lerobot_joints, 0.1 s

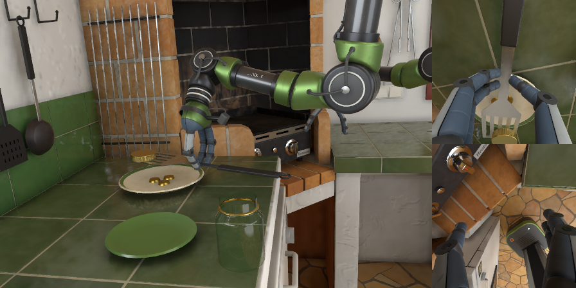R joints 8 7 84 41 -66 107, 581 -222 966, 15 2 -99, -59 -80 -11, 126, tips 0 -75 146, 12 74 147, -12 74 147. L joints 27 0 105 -38 -100 -98, 397 448 1029, 5 -3 -100, -44 90 -5, 12, tips 0 17 145, 12 -13 146, -12 -13 146. Torso joints 838. Camera -376 878 1299, 82 -51 -25, -54 -84 -7
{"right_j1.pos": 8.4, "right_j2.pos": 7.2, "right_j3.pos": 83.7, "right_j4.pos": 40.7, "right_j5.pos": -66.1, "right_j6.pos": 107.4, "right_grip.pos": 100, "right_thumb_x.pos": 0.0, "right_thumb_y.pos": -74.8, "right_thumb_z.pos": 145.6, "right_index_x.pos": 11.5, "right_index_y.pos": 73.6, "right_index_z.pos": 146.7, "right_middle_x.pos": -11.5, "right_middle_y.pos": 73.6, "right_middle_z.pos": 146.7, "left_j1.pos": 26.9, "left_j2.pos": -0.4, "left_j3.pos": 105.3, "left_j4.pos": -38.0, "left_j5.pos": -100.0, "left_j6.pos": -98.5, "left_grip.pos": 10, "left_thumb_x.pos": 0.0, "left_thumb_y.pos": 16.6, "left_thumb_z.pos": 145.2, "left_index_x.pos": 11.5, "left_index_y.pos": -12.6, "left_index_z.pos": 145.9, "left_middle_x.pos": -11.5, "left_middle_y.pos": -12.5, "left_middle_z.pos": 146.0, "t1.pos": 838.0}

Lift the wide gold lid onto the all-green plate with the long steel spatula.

{"right_j1.pos": 8.4, "right_j2.pos": 7.2, "right_j3.pos": 83.7, "right_j4.pos": 40.7, "right_j5.pos": -66.0, "right_j6.pos": 107.3, "right_grip.pos": 100, "right_thumb_x.pos": 0.0, "right_thumb_y.pos": -74.8, "right_thumb_z.pos": 145.6, "right_index_x.pos": 11.5, "right_index_y.pos": 73.6, "right_index_z.pos": 146.8, "right_middle_x.pos": -11.5, "right_middle_y.pos": 73.6, "right_middle_z.pos": 146.8, "left_j1.pos": 30.1, "left_j2.pos": -4.9, "left_j3.pos": 111.0, "left_j4.pos": -39.4, "left_j5.pos": -102.6, "left_j6.pos": -97.4, "left_grip.pos": 0, "left_thumb_x.pos": 0.0, "left_thumb_y.pos": -4.2, "left_thumb_z.pos": 136.5, "left_index_x.pos": 11.5, "left_index_y.pos": 5.4, "left_index_z.pos": 137.5, "left_middle_x.pos": -11.5, "left_middle_y.pos": 5.6, "left_middle_z.pos": 137.5, "t1.pos": 838.0}
